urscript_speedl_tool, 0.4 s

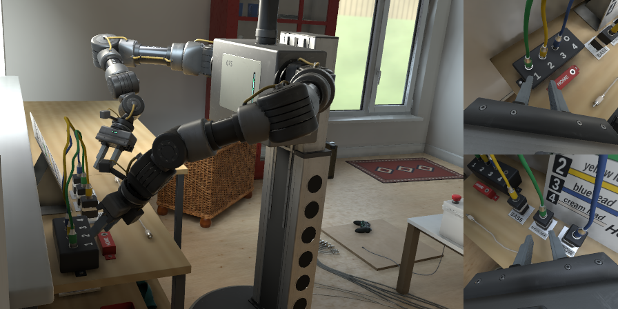R -352 495 1447, -29 76 -58, -93 -6 37, 32. L -261 507 1053, -58 77 24, 45 6 89, 32. Base. Camera 601, 2 29 96, 100 -7 0

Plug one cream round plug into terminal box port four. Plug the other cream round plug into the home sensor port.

speedl(in_tool([-0.115, 0.011, -0.117, 0.09, -0.87, -0.64]), a=5) # right
rq_move(182) # right
speedl(in_tool([0.017, 0.175, -0.041, -0.10, -0.93, 0.57]), a=5) # left
rq_move(182) # left
set_base([0.000, 0.000, 0.000])
